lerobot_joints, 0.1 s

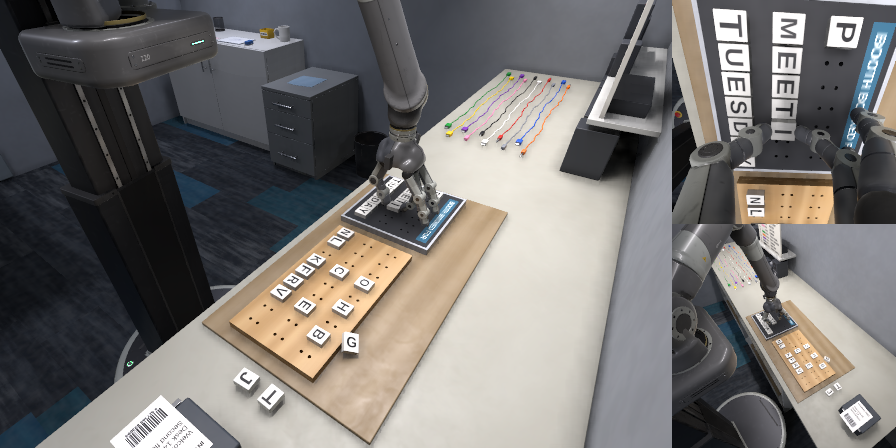R joints -39 69 -9 91 17 25 17, 529 289 836, 0 0 -100, 99 -16 0, 29, tips 0 -28 176, 30 95 176, 0 24 178, -30 95 176. Torso joints 978. Camera 755 -492 1373, -36 71 -60, 90 44 -2
{"j1.pos": -39.1, "j2.pos": 69.4, "j3.pos": -9.4, "j4.pos": 90.5, "j5.pos": 17.0, "j6.pos": 25.4, "j7.pos": 16.8, "grip.pos": 19, "thumb_x.pos": 0.0, "thumb_y.pos": -28.2, "thumb_z.pos": 175.6, "index_x.pos": 30.3, "index_y.pos": 94.6, "index_z.pos": 176.1, "middle_x.pos": 0.0, "middle_y.pos": 24.2, "middle_z.pos": 177.5, "ring_x.pos": -30.3, "ring_y.pos": 94.8, "ring_z.pos": 175.9, "t1.pos": 977.6}

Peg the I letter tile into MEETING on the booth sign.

{"j1.pos": -38.9, "j2.pos": 70.1, "j3.pos": -9.2, "j4.pos": 90.2, "j5.pos": 17.1, "j6.pos": 25.0, "j7.pos": 16.8, "grip.pos": 10, "thumb_x.pos": 0.0, "thumb_y.pos": -21.5, "thumb_z.pos": 173.7, "index_x.pos": 30.3, "index_y.pos": 94.5, "index_z.pos": 176.2, "middle_x.pos": 0.0, "middle_y.pos": 14.7, "middle_z.pos": 174.6, "ring_x.pos": -30.3, "ring_y.pos": 94.7, "ring_z.pos": 175.9, "t1.pos": 977.6}
